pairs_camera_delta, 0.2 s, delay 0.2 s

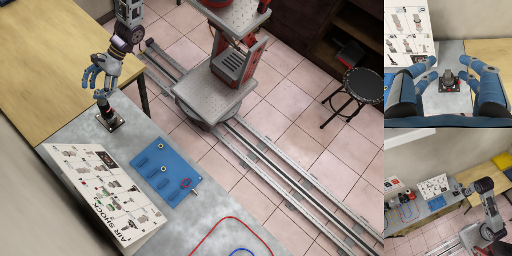R -351 -135 1005, -57 76 32, -71 -65 27, 44, tips 18 -30 146, 18 30 147, -18 30 147, -18 -30 147. Base. Camera 1907, 6 -43 -90

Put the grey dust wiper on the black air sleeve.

position x=+0 y=+0 z=-1 grip=-8 thumb thumb_x=+0 thumb_y=+4 thumb_z=+0 index index_x=+0 index_y=-5 index_z=+0 middle middle_x=+0 middle_y=-5 middle_z=+0 ring ring_x=+0 ring_y=+5 ring_z=+0 | base forward=+0 left=+0 turn_left=+0.0
